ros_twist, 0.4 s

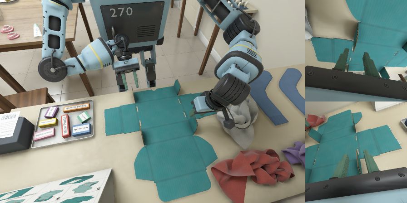R 313 -60 89, 85 6 -52, 2 -100 -8, 38. L 526 169 105, -26 -13 -96, -1 -99 13, 36. Base. Camera 805 -91 627, -57 16 -80, 23 97 2

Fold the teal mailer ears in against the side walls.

right_twist: {linear: {x: -0.006, y: 0.000, z: -0.013}, angular: {x: -0.12, y: -0.37, z: -0.05}}
right_gripper: {position: 0.038}
left_twist: {linear: {x: 0.074, y: -0.004, z: -0.028}, angular: {x: 0.30, y: 0.18, z: -0.02}}
left_gripper: {position: 0.036}
cmd_vel: {linear: {x: 0.000, y: 0.000}, angular: {z: 0.000}}
